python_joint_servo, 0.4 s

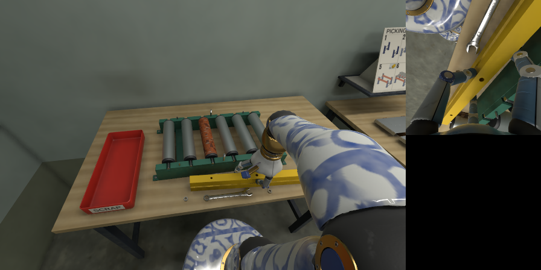R joints 18 -16 -4 135 -1 62 -17, 285 -92 45, -1 0 -100, 100 -7 -1, 87, tips 0 -1 143, 66 39 147, -67 38 148. Torso joints 347. Base. Camera 21 139 555, 71 -10 -70, -14 -99 0
arm.servo_j([0.309, -0.272, -0.066, 2.349, -0.019, 1.074, -0.296])
arm.gripper.move(0.087)
arm.move_thumb(0.000, -0.001, 0.143)
arm.move_index(0.066, 0.039, 0.147)
arm.move_middle(-0.067, 0.038, 0.148)
torso.move(0.347)
base.move(0.000, 0.000, 0.000)

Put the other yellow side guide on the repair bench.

arm.servo_j([0.310, -0.273, -0.069, 2.350, -0.016, 1.071, -0.300])
arm.gripper.move(0.094)
arm.move_thumb(0.000, -0.007, 0.142)
arm.move_index(0.067, 0.038, 0.146)
arm.move_middle(-0.071, 0.041, 0.145)
